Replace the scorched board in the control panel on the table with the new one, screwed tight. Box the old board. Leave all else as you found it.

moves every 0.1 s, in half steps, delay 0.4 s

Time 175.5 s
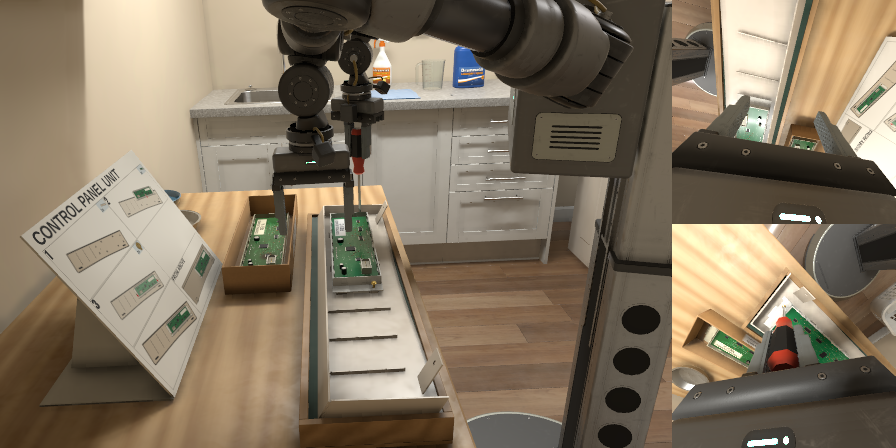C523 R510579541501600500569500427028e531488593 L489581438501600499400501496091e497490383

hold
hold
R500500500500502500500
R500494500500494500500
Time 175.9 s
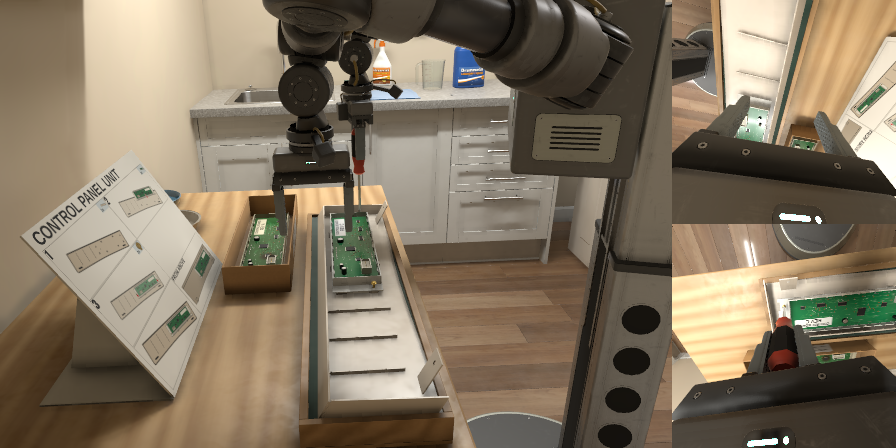C523 R510580540501600500511500401028e531489593 L489581438501600499400501496091e497491383

R500494500500452500500
R502496501498406499500
R502498501498386499500e504484497
R499498502497384501500
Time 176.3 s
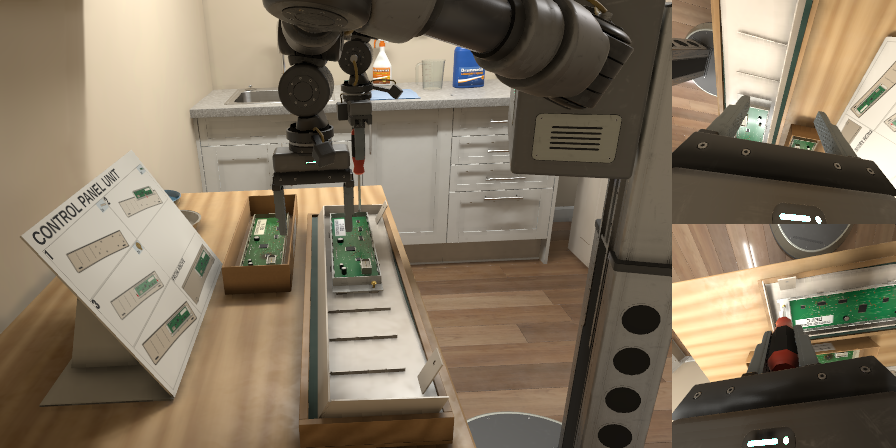C523 R510579540501600500511500401028e531489593 L489581439501600499400501496091e497491383

R499500502499384502500
R499500502499382502500e504484493
R500500500500382500500
R500498500500382500500
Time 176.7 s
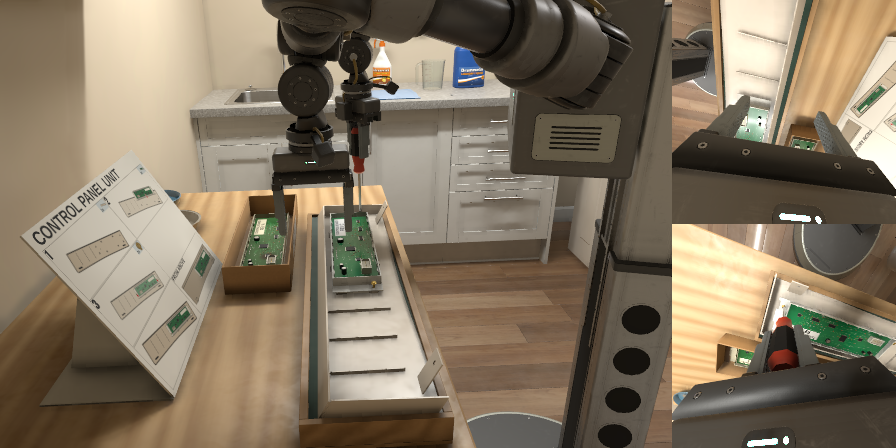C523 R510579541502600500564499423028e531487593 L489581439501600499400501496091e497491383

R500498500498382499500e503486495
R500500500498382499500
R500500500497382501500
R500498500499382502500e504484493
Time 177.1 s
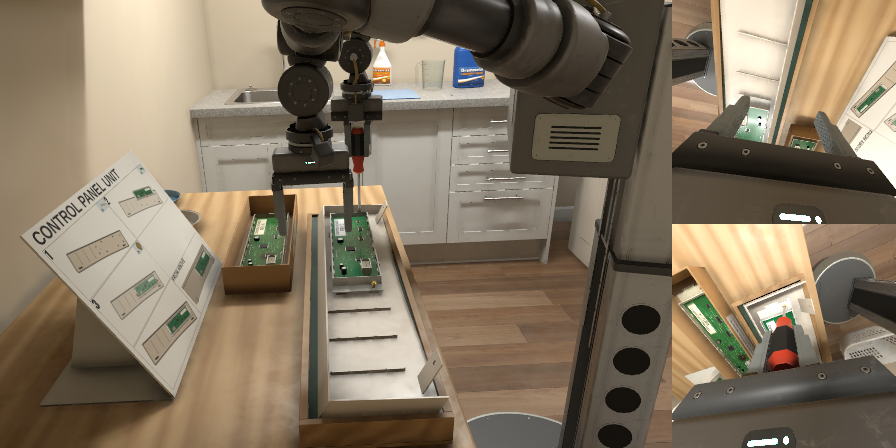C523 R509579541501600500599499513028e532484591 L489581439501600499400501496091e497491383

R498498499499382502500
R498500499500382500500e502484488
R500500500498384499500
R500498500498382499500
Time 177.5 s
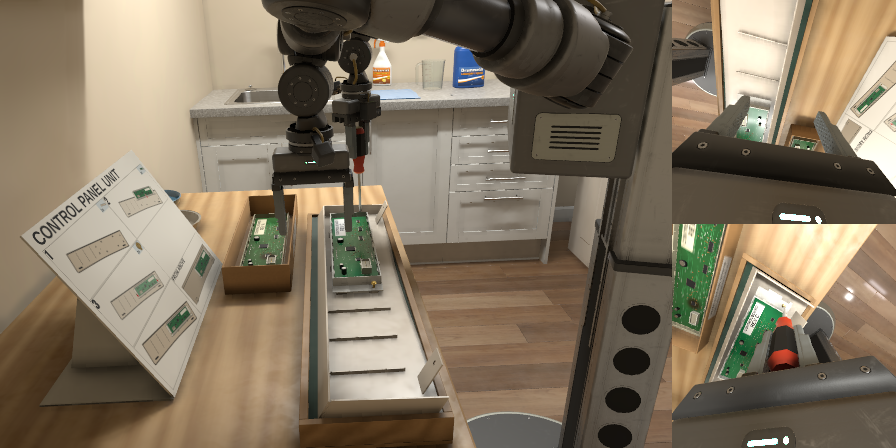C523 R509579541501600500561499579028e533482591 L489581439501600499400501496091e497491383

R501498498498382499500e503484490
R501500498497382501500
R501500498497382501500
R502498501500382500500e505482487
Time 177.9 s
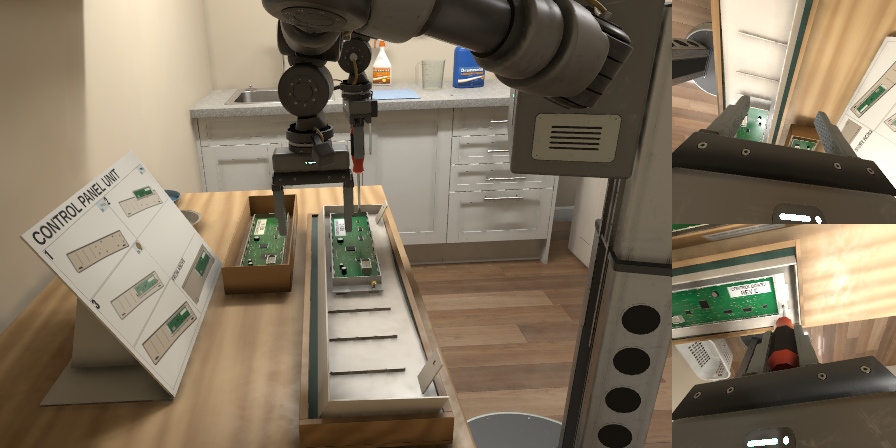C523 R509579541501600500467500594028e533478588 L489581438501600499400501496091e497491383

R502498501500382500500
R501498498498384499500
R501500498498382499500e502484488
R502502501497390501500
